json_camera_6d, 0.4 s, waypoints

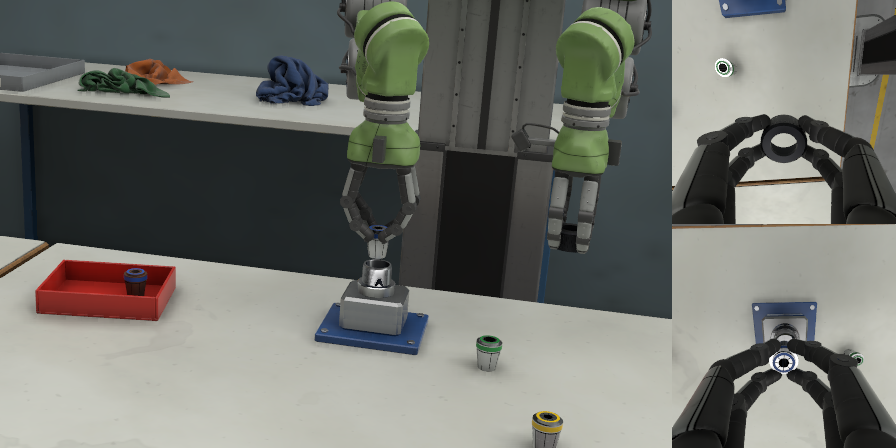R 57 6 1323, -5 95 30, 98 11 -18, 7, tips 19 -11 146, 18 12 146, -18 10 146, -18 -11 146. L 313 16 1314, -5 95 30, 31 -27 91, 30, tips 18 23 146, 18 -23 146, -18 -24 146, -18 24 146. Base. Camera 544, 5 -95 -30
{"right": {"position": [0.057, 0.006, 1.323], "rotation": [0.200, -0.282, 0.938, 0.978, 0.108, -0.176], "gripper": 0.007, "thumb": [0.019, -0.011, 0.146], "index": [0.018, 0.012, 0.146], "middle": [-0.018, 0.010, 0.146], "ring": [-0.018, -0.011, 0.146]}, "left": {"position": [0.313, 0.016, 1.314], "rotation": [-0.949, -0.139, 0.284, 0.312, -0.267, 0.912], "gripper": 0.030, "thumb": [0.018, 0.023, 0.146], "index": [0.018, -0.023, 0.146], "middle": [-0.018, -0.024, 0.146], "ring": [-0.018, 0.024, 0.146]}, "base": [0.000, 0.000, 0.000]}

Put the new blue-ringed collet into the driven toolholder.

{"right": {"position": [0.056, 0.031, 1.331], "rotation": [0.200, -0.282, 0.938, 0.979, 0.107, -0.176], "gripper": 0.000, "thumb": [0.018, -0.001, 0.141], "index": [0.018, -0.004, 0.138], "middle": [-0.018, -0.004, 0.139], "ring": [-0.018, 0.004, 0.139]}, "left": {"position": [0.313, 0.015, 1.313], "rotation": [-0.949, -0.139, 0.284, 0.312, -0.267, 0.912], "gripper": 0.015, "thumb": [0.017, 0.007, 0.140], "index": [0.021, 0.000, 0.137], "middle": [-0.015, 0.001, 0.136], "ring": [-0.015, -0.001, 0.136]}, "base": [0.000, 0.000, 0.000]}
